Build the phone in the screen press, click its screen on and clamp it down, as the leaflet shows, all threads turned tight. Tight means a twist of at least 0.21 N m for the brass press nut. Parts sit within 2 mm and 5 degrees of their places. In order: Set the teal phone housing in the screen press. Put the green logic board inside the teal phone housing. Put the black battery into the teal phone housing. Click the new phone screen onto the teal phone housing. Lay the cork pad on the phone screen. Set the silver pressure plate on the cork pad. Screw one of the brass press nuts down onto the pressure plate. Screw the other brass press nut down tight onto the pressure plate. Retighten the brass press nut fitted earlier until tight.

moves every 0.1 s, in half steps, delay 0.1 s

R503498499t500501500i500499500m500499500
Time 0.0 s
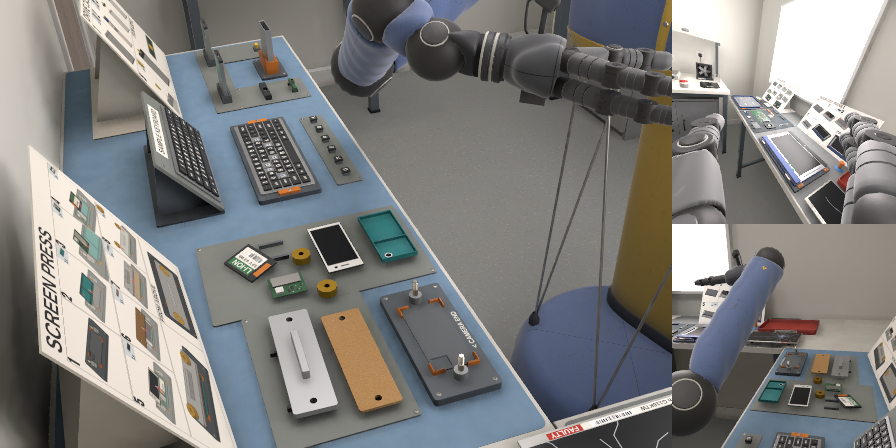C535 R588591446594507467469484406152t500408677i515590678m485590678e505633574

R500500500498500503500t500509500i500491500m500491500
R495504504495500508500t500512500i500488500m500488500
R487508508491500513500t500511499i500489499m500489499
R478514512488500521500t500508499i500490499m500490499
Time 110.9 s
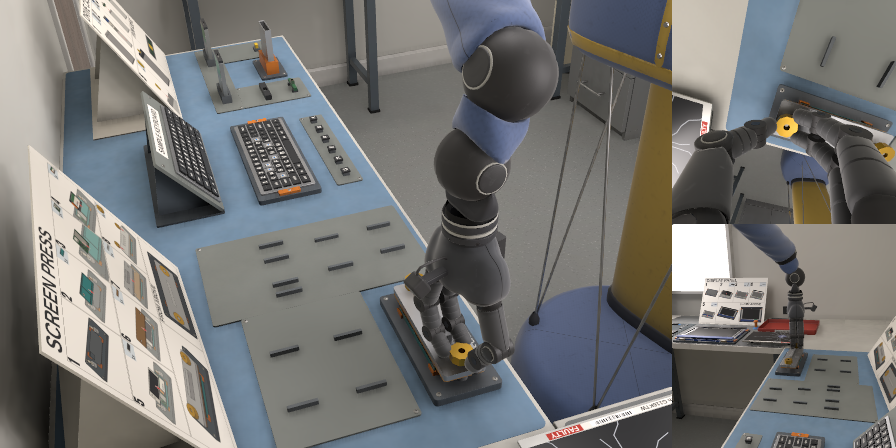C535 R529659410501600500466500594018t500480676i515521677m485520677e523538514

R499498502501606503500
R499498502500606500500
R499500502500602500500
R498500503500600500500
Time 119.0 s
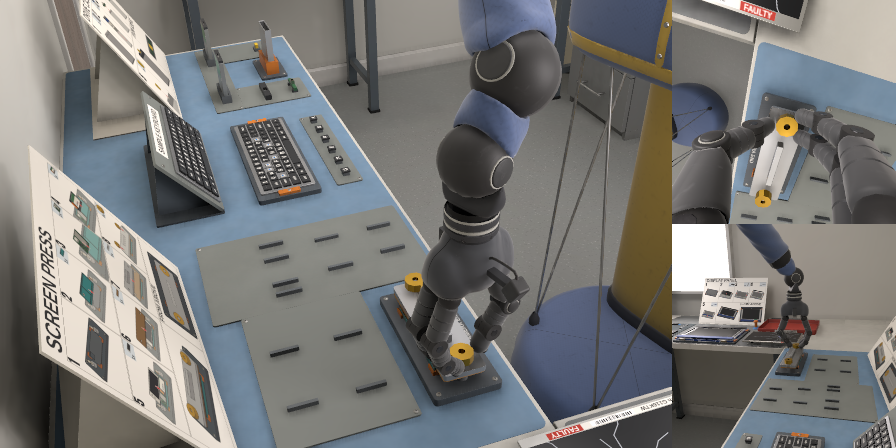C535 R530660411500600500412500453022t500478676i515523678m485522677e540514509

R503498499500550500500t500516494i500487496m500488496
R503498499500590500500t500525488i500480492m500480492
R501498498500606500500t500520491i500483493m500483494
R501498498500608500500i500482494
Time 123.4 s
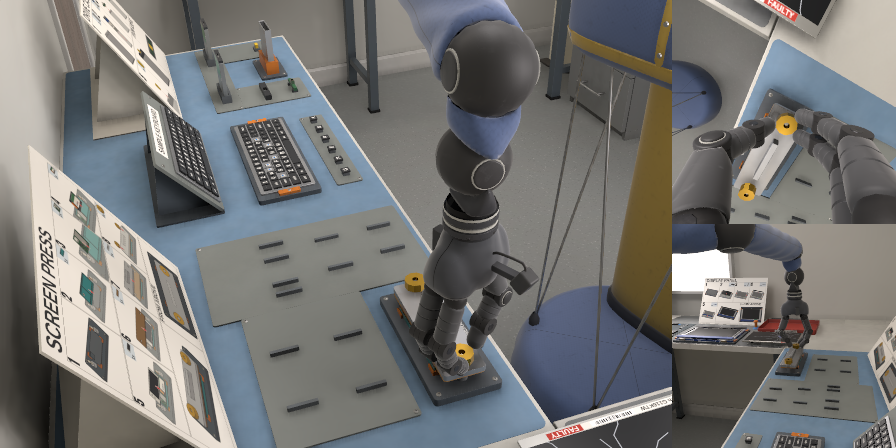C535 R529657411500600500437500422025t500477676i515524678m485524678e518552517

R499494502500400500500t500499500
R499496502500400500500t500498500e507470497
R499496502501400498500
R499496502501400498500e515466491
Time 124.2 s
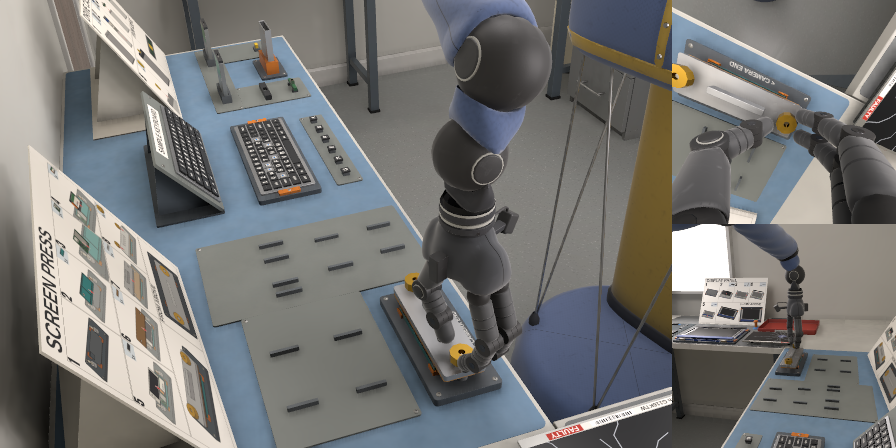C535 R528657411500600500576500435028t500474676i515524678m485524678e523536515

R498496499500396500500
R501498498500394500500e529462485
R504498498500390500500
R502496497500390500500
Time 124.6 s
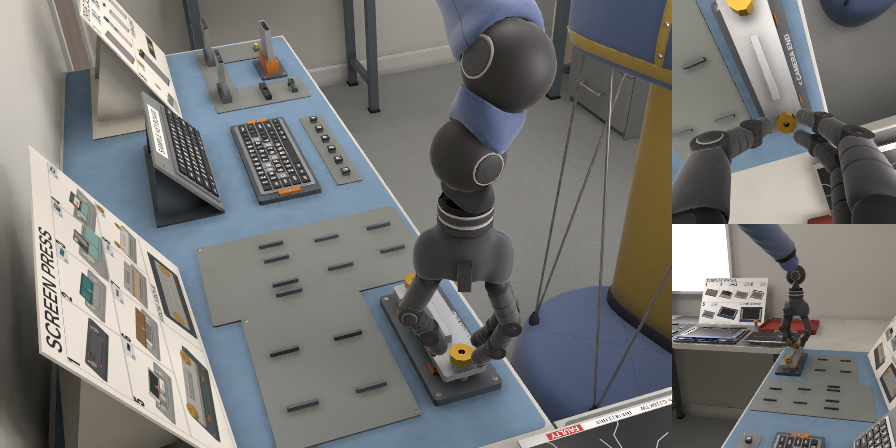C535 R528657411500600500599500511028t500474676i515524678m485524678e528526513

R501496498500390500500e534464484
R504498498498388499500
R503496499498390499500
R503496499500398500500e540468483
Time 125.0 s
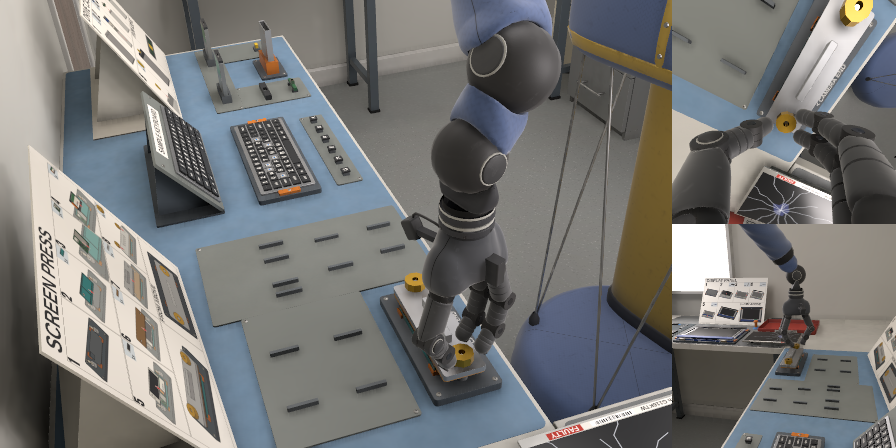C535 R528657410500600500558500581028t500474676i515524678m485524678e535517510

R504496501500410500500
R506498502500420500500e512498493
R503498502498422499500e497508498
R502498501498422499500e497508498
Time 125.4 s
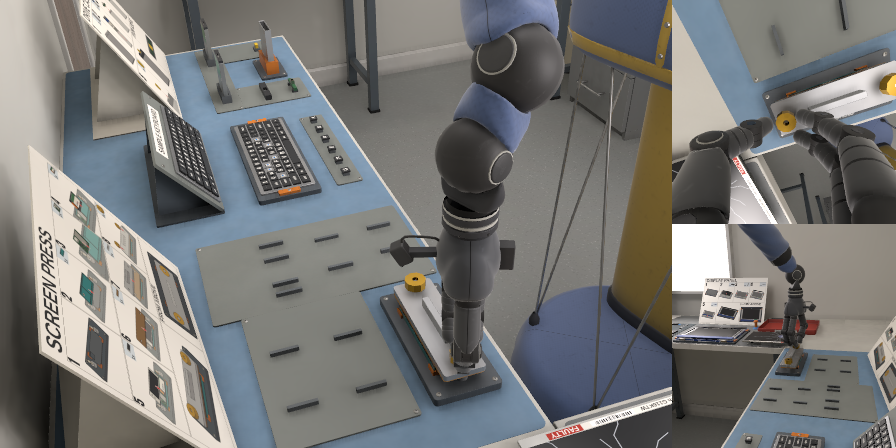C535 R529657410500600500497500600028t500474676i515524678m485524678e540513509

R502496501500420500500e497510498
R503498502500422500500e498512496
R503498502500420500500e504502498
R505496503500420500500e501504498
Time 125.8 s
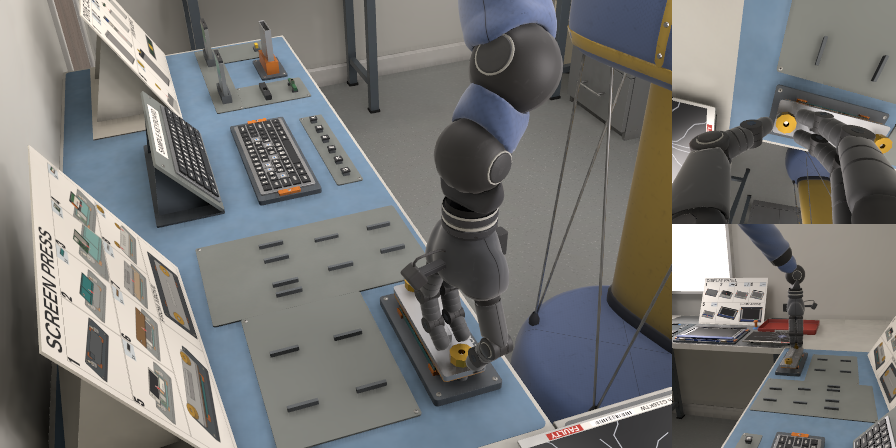C535 R529657410500600500440500580028t500474676i515524678m485524678e540513509

R505496503500422500500e493512500
R502498504500422500500e497510498
R502500504500422500500e499508497
R502502504500422500500e502506497
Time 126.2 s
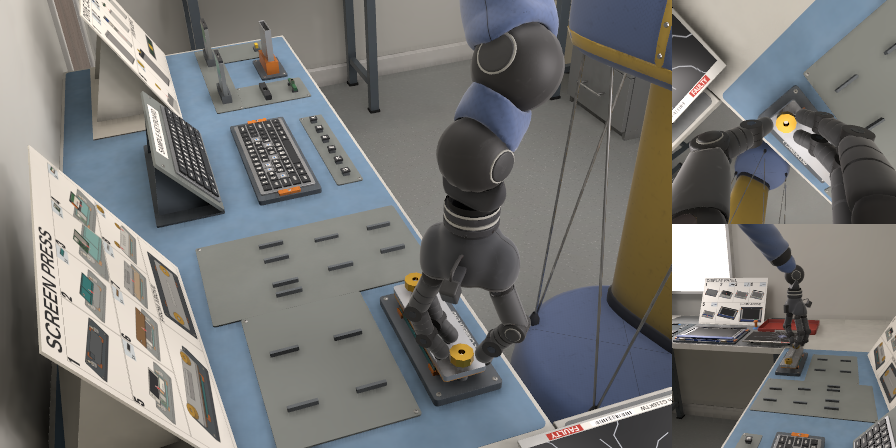C535 R530657410500600500405500532028t500474676i515524678m485524678e540513509

R502504504500420500500e503506495
R502506504500420500500e498512496
R501508503500420500500e492518497
R499508504501424498500e498514496
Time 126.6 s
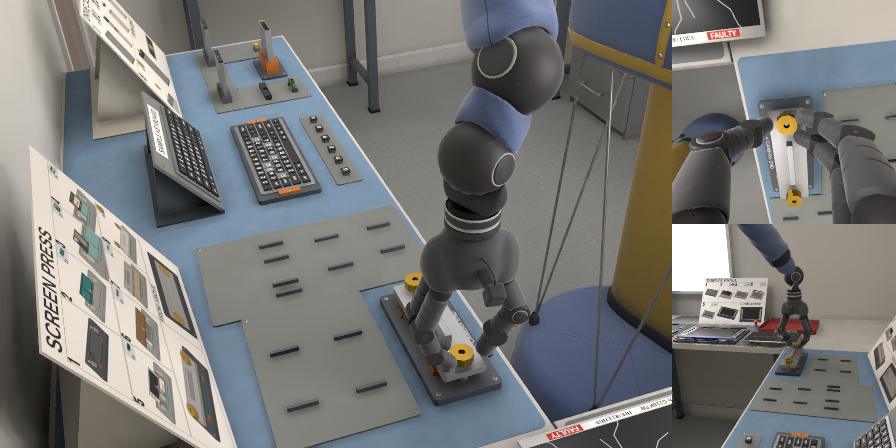C535 R530659411500600500404500472028t500474676i515524678m485524678e539514509

R501504503501448498500e503508495
R503498502500480500500
R503496502
hold
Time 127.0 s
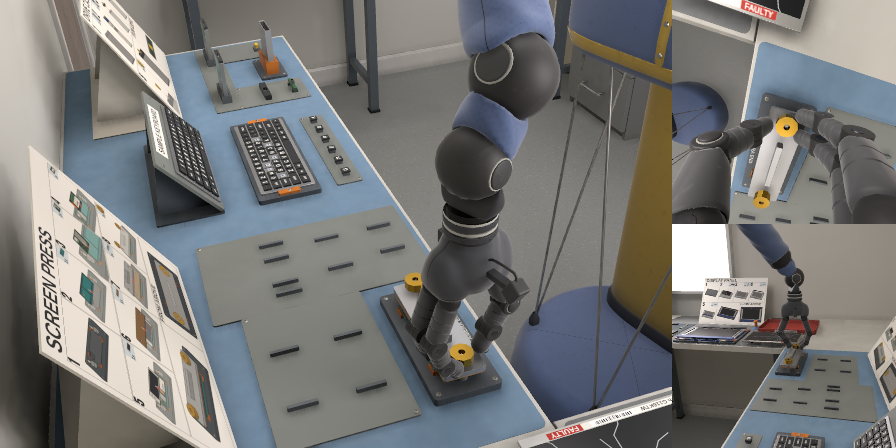C535 R530660411500600500413500451028t500474676i515524678m485524678e540513508

Rt500502500i500498500m500498500
Rt500504500i500495500m500495500
R502498501500504500500t500504500
Rt500504499i500497499m500497499
R502498501500508500500t500511496i500491497m500492497
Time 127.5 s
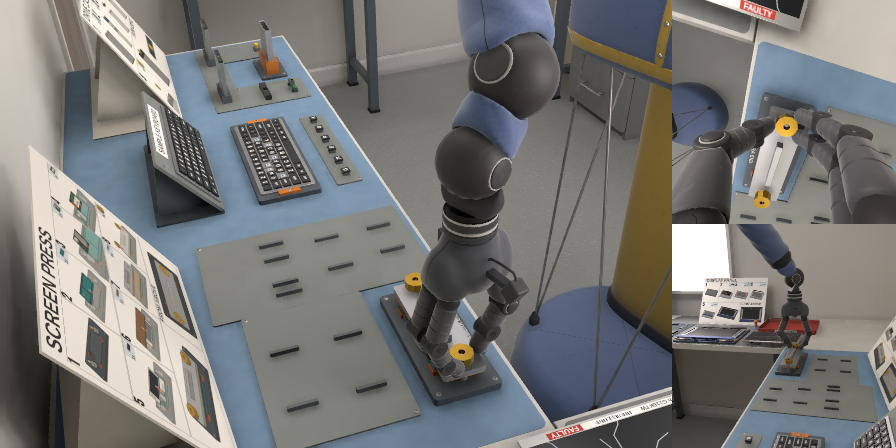C535 R530660411500600500412500453022t500478676i515522678m485521678e540514509

R503498499500542500500t500514494i500489495m500489495
R504498498500584500500i500489496
R502496497499604502500t500515495i500487496m500487496
R502496497499608502500t500516493i500485495m500486495
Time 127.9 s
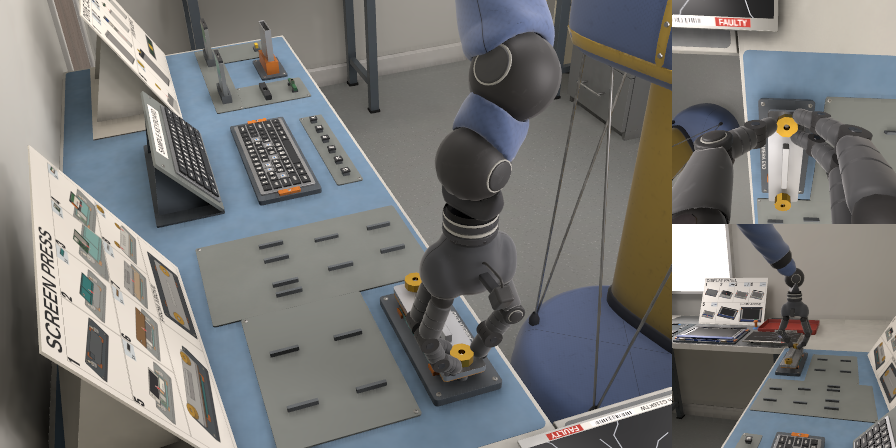C535 R530660411500600500400500493018t500480675i515521677m485520677e534520510

R501496498500612500500t500517493m500485495
R499496497500612500500t500516493i500486495m500486495
R499496497502612501500t500515494m500487496
R499496497502612501500t500514494i500487496m500488496
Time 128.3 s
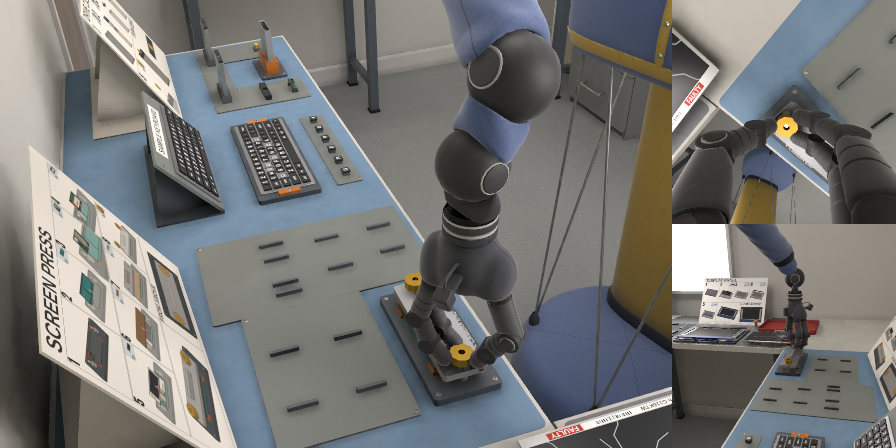C535 R529660410500600500428500570017t500480675i515520677m485519677e527530512

R498496499499610502500t500514495i500488496
R498496499499606502500t500513495m500489496
R499496502500604500500t500512495i500489496
R499496502500604500500
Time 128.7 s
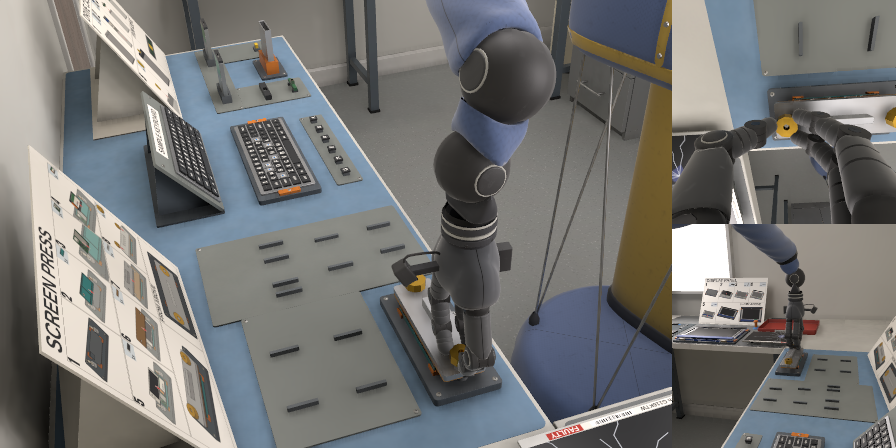C535 R529660410500600500503500600018t500480676i515520678m485520677e522540514

R499498502500604500500t500512496i500490497m500490497
R499496502500602500500
R499496502502602501500t500511496
R501498503502600501500m500491497
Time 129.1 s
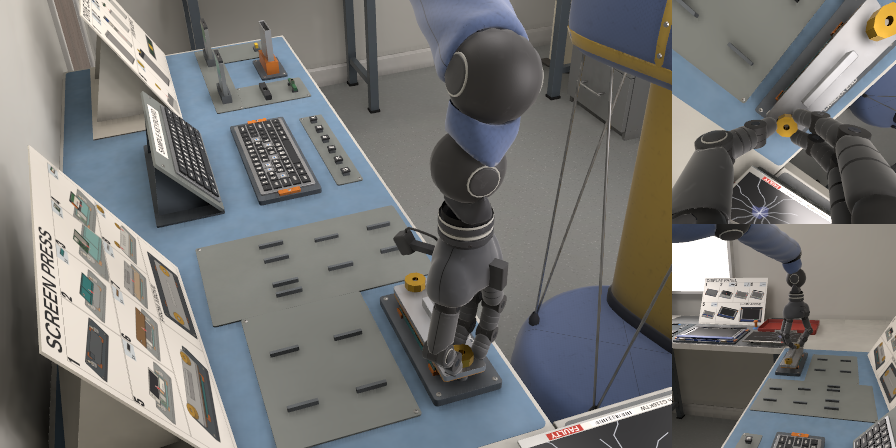C535 R528660410500600500573500568018t500480676i515521678m485520678e520549516

R501498503499598502500t500509497i500491497
R501498506499598502500t500508497m500492497e495530504
R501498506500596500500i500492497
R502498504500594500500t500508497m500493498
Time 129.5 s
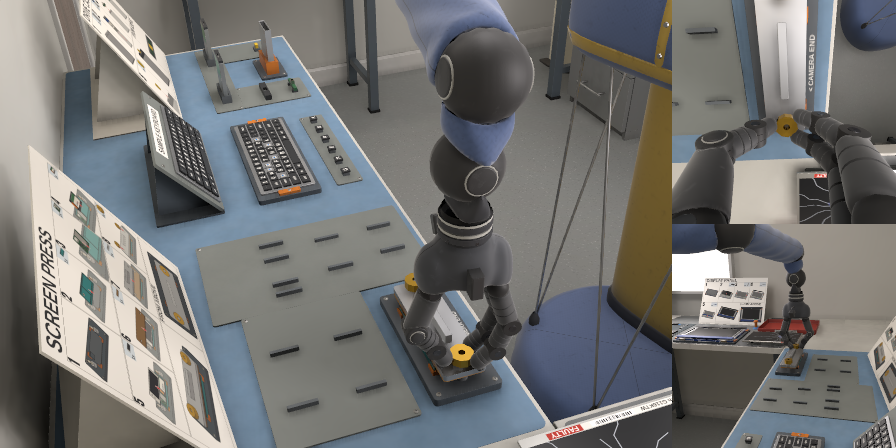C535 R528660411500600500600500499018t500479676i515520678m485520678e518556517

R502498504500592500500i500493498
R502498504502592501500
R502498504502592501500e507504493
R505498503500592500500e502496497
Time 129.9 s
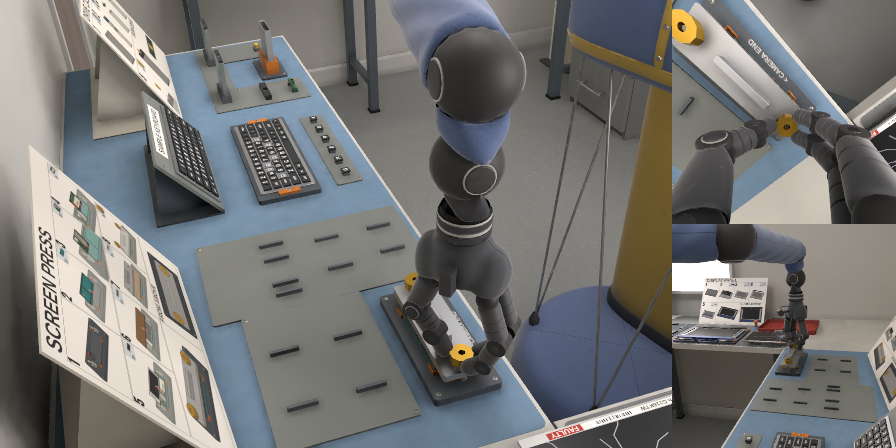C535 R528660411500600500576500435018t500480676i515521678m485520678e517560517

R505498503500592500500t500507497e502500497
R505498503500592500500m500493498
R506498502500592500500e504504498
R504498501500592500500e504494493
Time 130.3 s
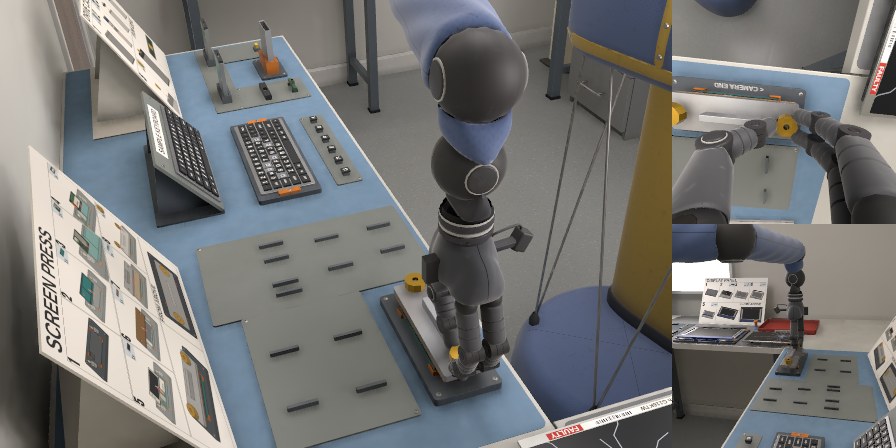C535 R529660411500600500516500401018t500480676i515521678m485520678e517560518

R506496502499594502500t500509497i500492497m500492497
R506498502500592500500i500492497
R504498501500590500500
R506496499500592500500
